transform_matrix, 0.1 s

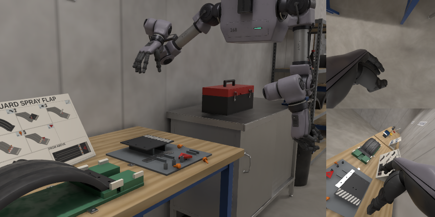R 428 -294 359, 0 0 -100, 100 0 0, 96, tips 15 -12 123, 26 105 124, 5 106 125, -16 106 122, -40 102 103. L 297 391 122, -56 61 -56, -53 26 81, 23, tips 15 -28 124, 22 -66 126, 5 -66 125, -11 -40 66, -27 -38 60. Base. Camera 1416 633 409, -75 -64 -17, -65 76 0
right matrix: 0.000 1.000 0.000 0.428 1.000 0.000 0.000 -0.294 0.000 0.000 -1.000 0.359; gripper: 0.096; thumb: 0.015 -0.012 0.123; index: 0.026 0.105 0.124; middle: 0.005 0.106 0.125; ring: -0.016 0.106 0.122; little: -0.040 0.102 0.103
left matrix: -0.640 -0.526 -0.560 0.297 -0.748 0.261 0.610 0.391 -0.175 0.809 -0.561 0.122; gripper: 0.023; thumb: 0.015 -0.028 0.124; index: 0.022 -0.066 0.126; middle: 0.005 -0.066 0.125; ring: -0.011 -0.040 0.066; little: -0.027 -0.038 0.060
base: 0.000 0.000 0.000

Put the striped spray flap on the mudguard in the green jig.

right matrix: 0.000 1.000 0.000 0.428 1.000 0.000 -0.001 -0.294 -0.001 0.000 -1.000 0.359
left matrix: -0.753 -0.397 -0.525 0.290 -0.650 0.325 0.687 0.389 -0.103 0.858 -0.503 0.115; ring: -0.011 -0.040 0.065
